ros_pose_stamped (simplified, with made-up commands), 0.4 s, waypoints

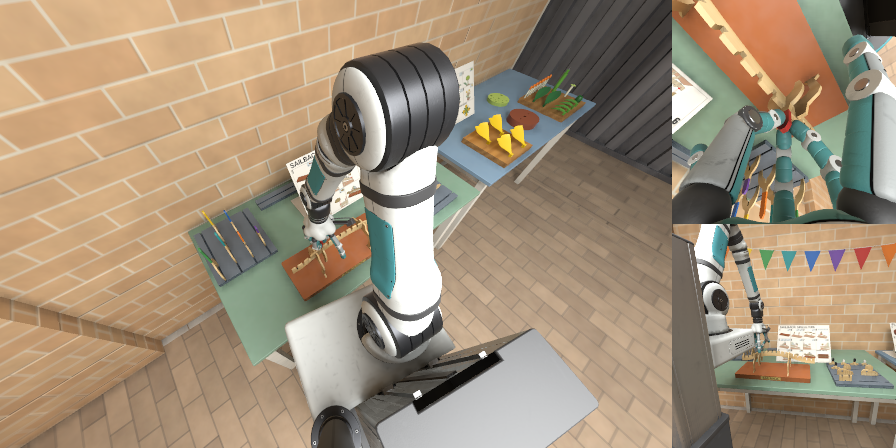R 412 30 181, 1 0 -100, -21 98 0, 9, tips 0 -12 147, 89 -29 145, 8 11 147, -7 10 147, -100 -32 140. Base. Camera 6 158 913, 51 -23 -83, -41 -91 0
pose: {position: {x: 0.4121, y: 0.0296, z: 0.1808}, orientation: {x: -0.105, y: 0.994, z: 0.001, w: 0.003}}
gripper: {position: 0.0089}
thumb: {thumb_x: 0.0000, thumb_y: -0.0116, thumb_z: 0.1469}
index: {index_x: 0.0892, index_y: -0.0294, index_z: 0.1453}
middle: {middle_x: 0.0084, middle_y: 0.0105, middle_z: 0.1471}
ring: {ring_x: -0.0073, ring_y: 0.0098, ring_z: 0.1472}
little: {little_x: -0.1002, little_y: -0.0325, little_z: 0.1398}
base: {forward: 0.0000, left: 0.0000, turn_left: 0.000}

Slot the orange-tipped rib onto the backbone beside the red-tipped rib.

pose: {position: {x: 0.4120, y: 0.0296, z: 0.1810}, orientation: {x: -0.105, y: 0.994, z: 0.001, w: 0.003}}
gripper: {position: 0.0241}
thumb: {thumb_x: 0.0000, thumb_y: -0.0196, thumb_z: 0.1466}
index: {index_x: 0.1085, index_y: -0.0352, index_z: 0.1330}
middle: {middle_x: 0.0119, middle_y: 0.0159, middle_z: 0.1462}
ring: {ring_x: -0.0124, ring_y: 0.0168, ring_z: 0.1462}
little: {little_x: -0.1107, little_y: -0.0356, little_z: 0.1314}
base: {forward: 0.0001, left: -0.0001, turn_left: 0.000}
